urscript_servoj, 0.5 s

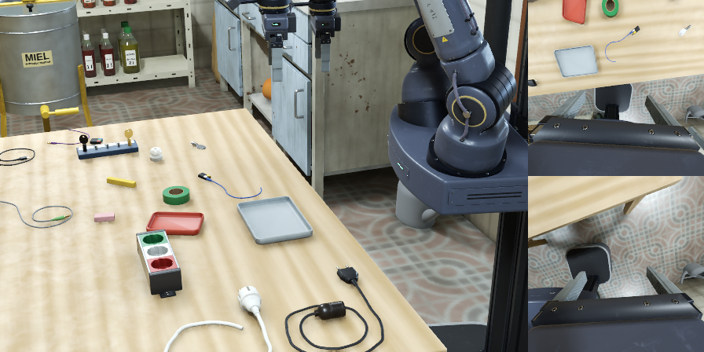R joints 18 -4 2 123 -23 57 -4, 302 -329 195, 0 0 -100, 0 -100 0, 110. L joints -37 33 -4 81 -15 77 39, 447 2 282, 0 0 -100, 0 -100 0, 110. Torso joints 539. Base. Camera 566 1660 787, -5 -91 -42, -100 6 -2
servoj([0.3172, -0.0653, 0.0408, 2.1500, -0.4000, 0.9967, -0.0672]) # right
rq_move(0) # right
servoj([-0.6495, 0.5792, -0.0626, 1.4198, -0.2602, 1.3518, 0.6773]) # left
rq_move(0) # left
set_torso([0.539])
set_base([0.000, 0.000, 0.0000])

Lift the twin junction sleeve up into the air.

servoj([0.3152, -0.0766, 0.0433, 2.1580, -0.4000, 0.9988, -0.0638]) # right
servoj([-0.6514, 0.5678, -0.0627, 1.4322, -0.2612, 1.3485, 0.6793]) # left
set_base([0.068, -0.077, -0.1897])
